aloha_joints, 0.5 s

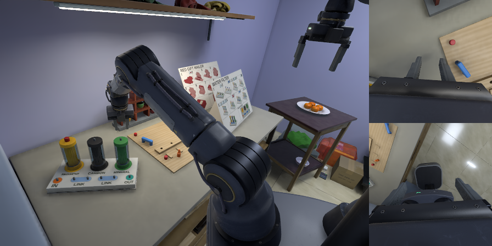R joints -40 26 -10 62 -13 102 30, 441 -64 486, 0 0 -100, 0 -100 0, 110. L joints 51 48 9 58 -20 47 -12, 491 651 103, 22 11 -97, 45 -89 0, 39. Torso joints 574. Base. Camera -250 300 603, 86 6 -50, 12 -99 8
[0.888, 0.840, 0.160, 1.014, -0.355, 0.820, -0.203, 0.35, -0.703, 0.453, -0.169, 1.088, -0.230, 1.785, 0.515, 1.00, 0.574, 0.000, 0.000, 0.000]

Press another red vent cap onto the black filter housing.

[0.749, 1.028, 0.110, 0.838, -0.382, 0.820, -0.091, 0.35, -0.704, 0.452, -0.169, 1.090, -0.230, 1.785, 0.516, 1.00, 0.574, 0.000, 0.000, 0.000]
